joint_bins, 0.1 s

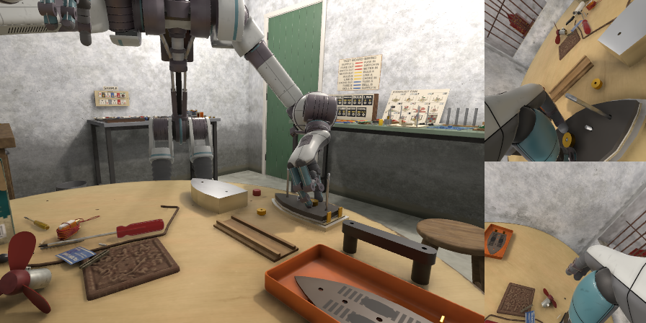R joints 82 58 -52 131 -126 93 -119, 613 -211 422, 0 0 -100, 100 0 0, 119, tips 21 -14 152, 30 130 154, 6 130 155. L joints 22 41 -15 109 46 -56 -40, 620 293 52, 27 19 -94, -56 83 1, 15, tips 22 -33 153, 23 -83 155, 9 -54 87. Torso joints 503. Base. Camera 1235 -54 291, -95 25 -21, 25 97 0

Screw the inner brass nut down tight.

128 128 128 128 128 128 128 255 128 128 128 128 128 128 128 128 128 125 111 134 132 92 116 158 32 128 128 128 127 129 128 128 128 130 129 128 128 128
